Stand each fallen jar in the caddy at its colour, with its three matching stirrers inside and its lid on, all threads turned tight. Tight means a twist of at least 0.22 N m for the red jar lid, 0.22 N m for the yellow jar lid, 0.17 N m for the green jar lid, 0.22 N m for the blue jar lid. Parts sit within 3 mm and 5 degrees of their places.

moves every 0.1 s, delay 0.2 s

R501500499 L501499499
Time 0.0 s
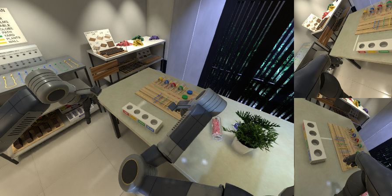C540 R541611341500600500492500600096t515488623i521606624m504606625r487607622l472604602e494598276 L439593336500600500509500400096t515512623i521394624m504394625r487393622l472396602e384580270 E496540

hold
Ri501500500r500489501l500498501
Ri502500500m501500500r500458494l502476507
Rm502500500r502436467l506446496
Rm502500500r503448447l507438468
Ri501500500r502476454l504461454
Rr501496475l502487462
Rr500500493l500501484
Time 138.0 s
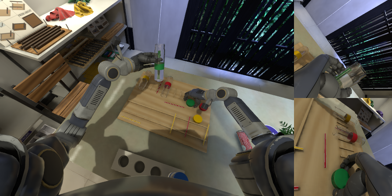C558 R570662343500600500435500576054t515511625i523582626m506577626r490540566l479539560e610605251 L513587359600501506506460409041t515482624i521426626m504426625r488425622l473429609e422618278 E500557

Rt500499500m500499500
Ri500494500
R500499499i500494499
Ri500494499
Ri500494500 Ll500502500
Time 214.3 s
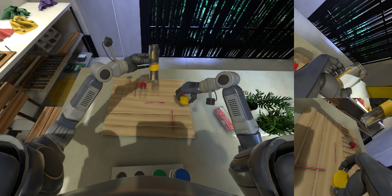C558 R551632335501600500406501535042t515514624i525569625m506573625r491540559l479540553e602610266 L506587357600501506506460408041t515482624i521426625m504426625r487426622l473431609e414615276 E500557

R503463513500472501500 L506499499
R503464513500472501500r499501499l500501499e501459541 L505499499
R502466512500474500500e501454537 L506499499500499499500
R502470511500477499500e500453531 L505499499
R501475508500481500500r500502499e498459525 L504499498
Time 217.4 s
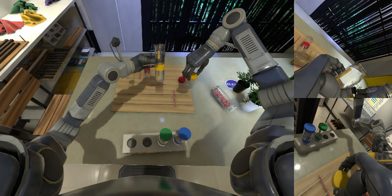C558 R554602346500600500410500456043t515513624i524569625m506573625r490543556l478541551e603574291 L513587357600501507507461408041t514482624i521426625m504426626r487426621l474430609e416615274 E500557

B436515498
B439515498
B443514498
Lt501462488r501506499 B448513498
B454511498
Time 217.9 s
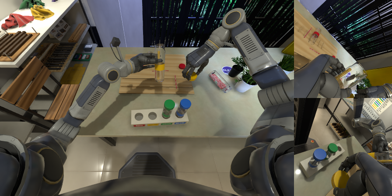C557 R554602347500600500410500456043t515513624i524569625m506573625r490543556l478541551e603574293 L513587358600501507507461408041t514482624i521426625m504426626r487426621l474430609e416615276 E500557

B461509498
B469508498
B478506499
B486503500
Lt502462487l500501500
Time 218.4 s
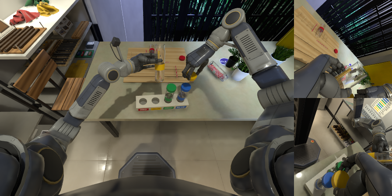C557 R554602347500600500410500456043t515513624i524569625m506573625r490543556l478541551e604574296 L513587358600501507507461408041t514482624i521426625m504426626r488425622l474430609e417615279 E500557

hold
hold
hold
hold
hold
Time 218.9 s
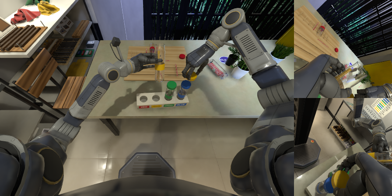C558 R554603347500600500410500456043t515513624i524569625m506573625r490543556l478541551e604574295 L513587358600501507507460408041t514482624i521426625m504426626r488425622l474430609e416615278 E500557

hold
hold
hold
hold
L499518496
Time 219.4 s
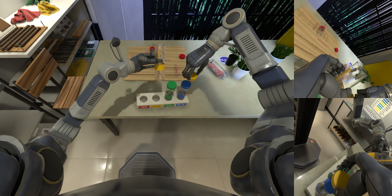C558 R554602347500600500410500456043t515513624i524569625m506573625r490543556l478541551e604574295 L513587357600501507507461408041t514482624i521426625m504426626r488425622l474430609e417615278 E500557

L498537494t503462487
L498548493e504517472
L498551494e503514474
L498549496e504511478
L499544497e504507484
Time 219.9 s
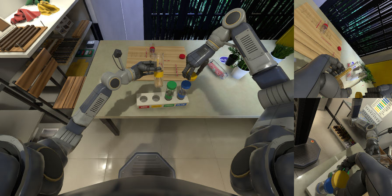C558 R554602347500600500410500456043t515513624i524569625m506573625r490543556l478541551e604574295 L512604356600501507507461408041t515482624i521426625m504426626r488426622l474430609e419622267 E500557

L499536498
L499527499
L499514499500500501500
L499504499
hold
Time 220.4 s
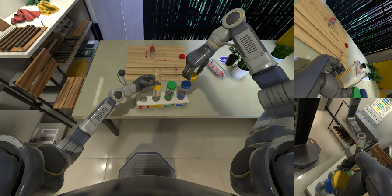C558 R554602347500600500410500456043t515513624i524569625m506573625r490543556l478541551e604574295 L512623355600500507506461408041t515482624i521426625m504426626r488426622l474430609e421625261 E500557

hold
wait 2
L500499498
L500498498
hold
hold
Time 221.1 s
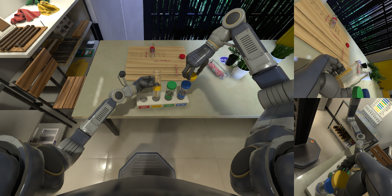C558 R554602347500600500410500456043t515513624i524569625m506573625r490543556l478541551e604574295 L512624355600501507507461408041t515482624i521426625m504426626r488426622l474430609e421625261 E500557

hold
R490500500499496502500e495494507 L499509499
R481500500497492504500e490491512 L499517500501500499500
R475500501496489505500e485489516 L498514501502500499500
R473501502496488506500e482489517 L498507502503500500500
R474501502497489506500e479495518 L499503500506500501500
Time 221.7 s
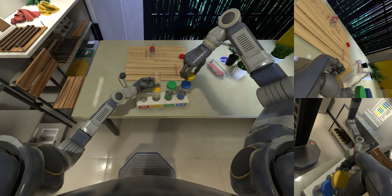C558 R550603347497600497413496451043t515513624i524569625m506573625r490543556l478541551e602572298 L512628355600501507506461408041t515482624i521426625m504426626r488426622l474430609e422626260 E500557

R476500501497490505500e478499516 L500502496510500501500
R479500500497491504500 L500502490515500501500
R482501501498492504500 L500501485519500501500m500511497r500505499l499501500
R484501501498493504500t503529494i497485496 L501504481521500501500
R487500500498494503500 L501507480521500501500
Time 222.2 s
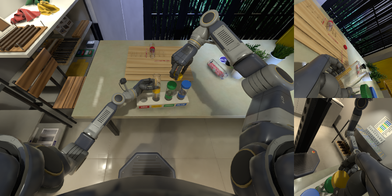C558 R535603348488599488427483434043t515513624i524569625m506573625r490543556l478541551e589569308 L512631353600501506506479402041t517482624i521426625m504426626r488427621l474431609e431630251 E500557

R492500499 L501505486514500501500r500505499l500499500
L500501494506500501500
hold
R500499499
R498500499499500501500 L500500498
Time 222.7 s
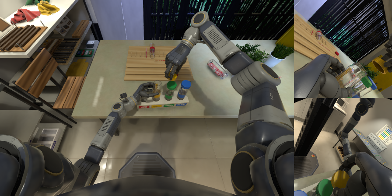C558 R531604348485598485432479430043t516513624i524570625m506573625r490543556l478541551e585570310 L512633347600501507507504400041t517482624i521426625m504426626r487427621l473431609e440632243 E500557

R485504501496500504500 L500505498t499462487l500501500
R471509502493500507500 L499510497500499500500
R468515502492500507500 L499511497
R474519501494500506500 L500509498
R485520499497500504500e485507503 L500505498
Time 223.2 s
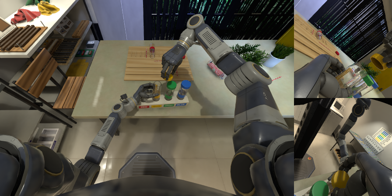C558 R524606349480596479434471431043t516513624i524570625m506573625r490543556l478541551e579572312 L512635346600501507507504400041t516482624i521426625m504426626r487426621l473431609e440632242 E500557

R495520498499500502500
R500517499
R500513499
R499506499
R498501497
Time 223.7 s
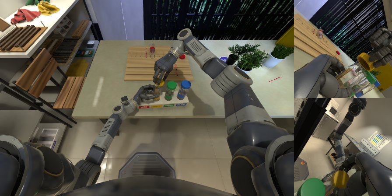C558 R517617349474593473436462433043t516513624i524570625m506573625r490543556l478541551e571578313 L512638346600501507507504400041t516482624i521426625m504426626r487426621l473431609e441632242 E500557

R496500494
R494500493t501529494m501487496
R493499493
R493499492501500499500 Lt498462487
R494501493505500495500
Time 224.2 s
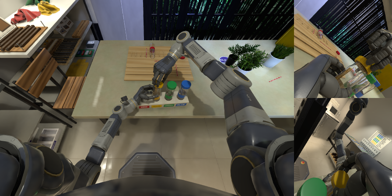C558 R515618347474593473436463433043t516513624i524570625m506573625r490543556l478541551e573579312 L512638346600501507507504400041t516482624i521426625m504426626r487426621l473431609e441632242 E500557

R494502494509500491500t502534492i498485495m500486495
R495502494511500489500t503538490i498483495m499484494
R495503495512500489500t503542488i497482494m499483493e510491499
R496504496511500490500t504541488e508490500
R497504496510500490500
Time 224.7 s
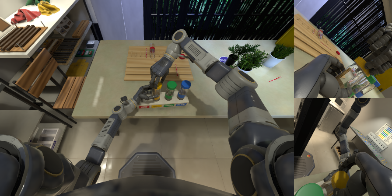C558 R513619345488598487432482429042t514513624i524568625m507572625r490543556l478541551e578577311 L512638346600501507507504400041t516482624i521426625m504426626r487426621l473431609e441632242 E500557

R498504498507500493500
R499504500
hold
R500503500500500500500
hold
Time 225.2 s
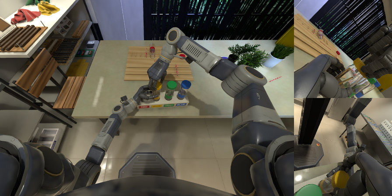C557 R513620345500600500431500428042t515513624i523569625m506572625r490543556l478541551e580574312 L512637347600501508508504400041t516482624i521426625m504426626r487426621l473431609e441632243 E500557

hold
R499504501500522500500t502535491i498484495m500485495
R498504501500545499500t502531493i498486496m500487496e536513478
R500504501501553500500t502528495i499487497m500488497e541512473
R500504502501553500500t501526495i498488497e537510472
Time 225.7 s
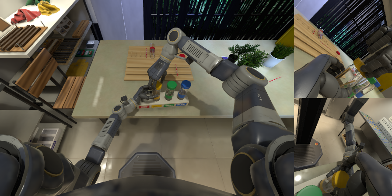C558 R513620345500600500416500445042t515513624i523569625m506572625r490543556l478541551e588577307 L512637347600500508508504400041t516482624i521426625m504426626r487426621l473431609e441632243 E500557

R500504502500550500500t501525496m500489497e529504477
R500504502500547500500t501524496i498489498e523497482
R500504502500545500500t501523496i499490498m500490497e514500487
R501504502500544500500e507501493
R502503502500543499500
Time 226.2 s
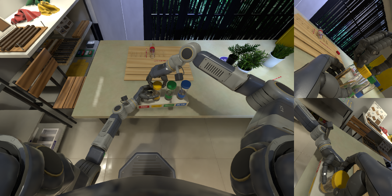C557 R512620346500600500406500535043t514513624i523569625m507572625r490543556l478541551e602578297 L512638346600501507507504400041t516482624i521426626m504426626r487426621l473431609e440632243 E500557

R502503501500544499500t502522497 Lt497462487r501506499l499500500
R502504501500545499500m500490497
R502504501500548499500t503521497
R503504501500552498500e465507524
R503504500499554498500e457506526
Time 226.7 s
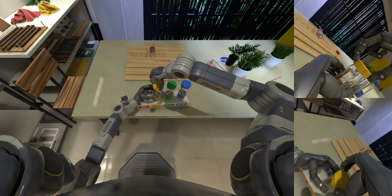C557 R512620347499600500462500593043t514513624i524569625m507573625r490543556l478541551e596580301 L513637346600501507507504400041t515482624i521426626m504426626r488426622l473430609e441632243 E500557

R503503500499554499500e451506524
R503504498499554499500e451504520
R503504497499553499500e455489520
R502503497499538499500e470482515
R501503497499516499500
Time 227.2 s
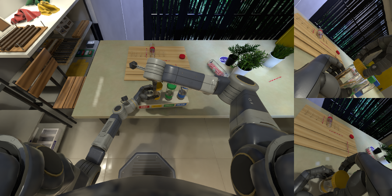C557 R513621348499600501558500582043t515513624i524569625m507573625r490543556l478541551e572580313 L513638346600501507507504400041t515482624i521426625m504426626r488426622l472430609e441633243 E500557

hold
Lt497462487l501501500
Rt502519498i498491498m499491498
R499503496t501509499i499496499m500496499
R498503495498499500500t500499500i500501500m500501500e501496501
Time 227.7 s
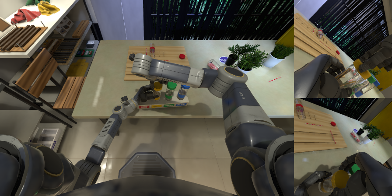C557 R514621348500600502575499566043t515513624i524569625m507573625r490543556l478541551e569577314 L513638346600501507507504400041t515482624i521426625m504426626r488426622l473430609e441632243 E500557

R498503495498496500500t499498500i500501500m500501500e502491502
R499503496499493500500t499496500i500501500m500502500e505490501
R500502497499480500500t499495500i499502500m500502500e519480499
R500502498499462500500t500494500i499511500m500507500r500499502l500499502e534474494
R501501498499451500500t500499500i499511499m500508500r500498506l500498505
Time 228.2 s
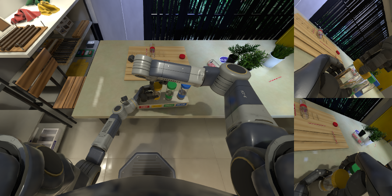C558 R513621347500600501568499573050t515511624i525575626m507577625r490543556l478541551e573571315 L513638346600501507507504400041t515482624i521426625m504426626r488426622l473431609e441632243 E500557

R501500498499448500500i499510499m499506500r500499505l500499504
R501499499500448500500i499502500m499502500r500499503
R501499499500448501500t500502500i500499500r500498503l500500502
R500499500500452501500i500497500m500499500r500498504e535493475
R500499500501457501500
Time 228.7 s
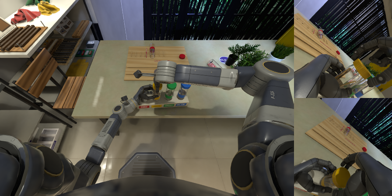C558 R513622346501600499483501599062t515509624i524586625m506585625r490541561l478540555e597566304 L512638346600501507507503400041t515482624i521426625m504426626r488426622l473431609e441632243 E500557

R501499501501461501500l501500502
R501499501500463501500r500501501
R500498501500464501500r500501501
R500499501500464501500r500501501l500500501
R500499500500462500500
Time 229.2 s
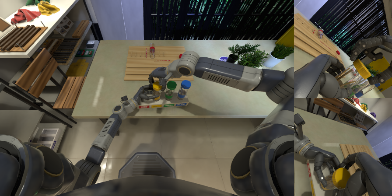C558 R513622346501600500418501558059t515510624i524584625m506584625r490540565l479540558e604565298 L512638346600501507507503400041t515482624i521426625m504426626r488426622l473431609e441632243 E500557

R500500499500459500500l500499501
R499500499500456500500
R499500500500452500500
R499500500500449500500e459499527
R499499499500448500500
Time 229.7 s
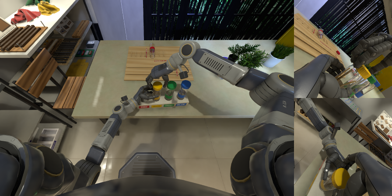C558 R513622346500600500401500484059t515510624i524584625m506584625r490540566l479539559e593574305 L512638346600501507507503400041t515482624i521426625m504426626r488426622l473431609e441632243 E500557

R500499499501461500500
R500499499500483500500
R501499500500496499500
hold
Rt500501500i500498500
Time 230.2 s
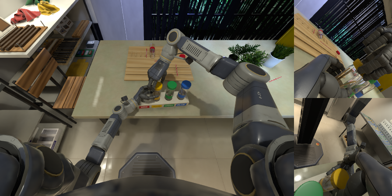C558 R513622346499600499431499428059t515510624i524584625m506584625r490540566l479539559e580572312 L513638346600501507507503400041t515482624i521426625m504426626r488426622l473431609e441632242 E500557

R500500499501501500500t500505500i500494500m500495500
R500500499501502500500e502498500
R500500499500503500500t500505500i500495500m500495500e502497500
R500500499500504500500t500499500i500495500m500495500
R500500499500506500500i500495500m500495500
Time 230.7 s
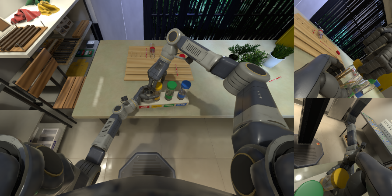C558 R513622346500600500430500429051t515513624i524578625m506580625r490540566l479539559e580571312 L513638346600501507507504400041t515482624i521426625m504426626r488426622l473431609e441632242 E500557

R499500499500508500500t500499500m500495500
R500500499500520500500i500501500m500495500
R500500500500537500500t500505500i499500500m500499500e532505482
R501500499500548500500t501512499i499496500m500496499r500500498l500500498
R501500499500551500500t501519498i499491499m500493498r500500497l501500497
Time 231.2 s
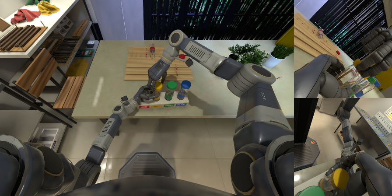C558 R513622346500600500414500449049t515511624i524575625m506575626r490540566l479539559e589573307 L513638346600501507507503400041t515482624i521426626m504426626r488426622l473431609e441632242 E500557

R500499499500548500500t503519497i499490498m499491497e530494478
R500499499501543500500t503519497i499489498m499489497r500500497l501501497
R499500499501540500500m499488497r500500497e515479491
R499499499500539501500t503519497i499489498l500500498e509484495
R500500498500537500500m500489497r500500497l500500498
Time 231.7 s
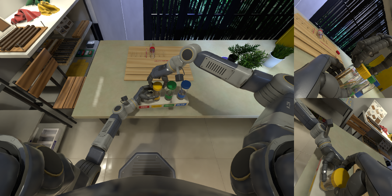C558 R513622346501600500406501534045t514515624i523575625m506575625r490540562l479539556e604568298 L513638346600501507507504400041t515482624i521426626m504426626r488426622l473430609e441632243 E500557

R500500498500537499500
R499500499500539499500r500501497l500501498
R499500499501541500500
R499500499501544500500
R499500499500549499500r499501498l500501499e463509526
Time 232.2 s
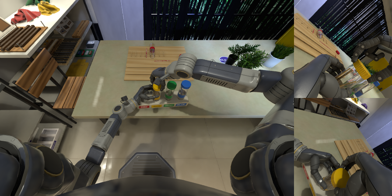C558 R513622346500600499452501588045t514515624i524574625m506574625r490541558l479540553e600566301 L513637346600501507507504400041t515482624i521426625m504426626r488426622l473430609e441632243 E500557

R499500498500551499500
R499500498500552499500e450509525
R499500498499552499500e450506521
R499500498499550499500t504519497r500502499l500501499e451490519
R499499498500536499500e466483513
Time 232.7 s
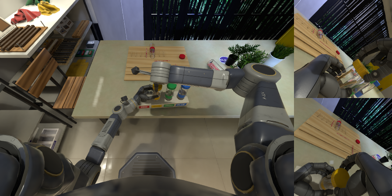C558 R513622346499600500542500591045t514515624i524574625m506574625r490542556l478541552e577571313 L512638346600501507507504400041t515482624i521426625m504426626r488426622l473430609e441632243 E500557

R499499498500516499500
R499499498
hold
Rt501517497i499490498m500491497
R498499498499499500500t501508499i500495499m500496499e499495501
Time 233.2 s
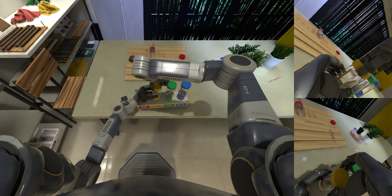C558 R513623346500600500576500565045t515515624i524574625m506574625r490543556l478542551e569567316 L512638346600501507507504400041t515482624i521426625m504426626r488426622l473430609e441632242 E500557

R497499499499497500500t500499500i500501500m500501500e500492501
R497499499500496500500t500498500i500501500m500501500e500491501
R498499499500494500500t500496500i500502500m500502500e501489501
R499499499500481500500t500496500i500503500m500503500 Le497500502
R500500499500464500500t500495500i500506500m500508500r500499502l500499501
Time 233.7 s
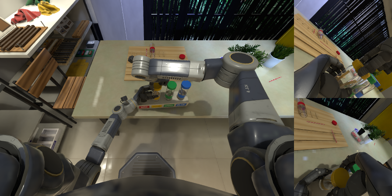C558 R513622346500600500573500568049t515513624i524577625m506577626r490543555l478542551e569563316 L512637346600501508507504400041t515482624i521426625m504426626r488426622l473431609e441633242 E500557

R500500499499456500500t500498500i500506500m500507500r500498506l501497503
R501500499500454500500i500504500r500498504l501498506
R501499499500453501500m500501500r500497504l501499504
R501499499500453500500r500498504l500500502e542495476 Lt498462487m501512496r500505499l499501500
R500499499500455500500m500499500l500500502
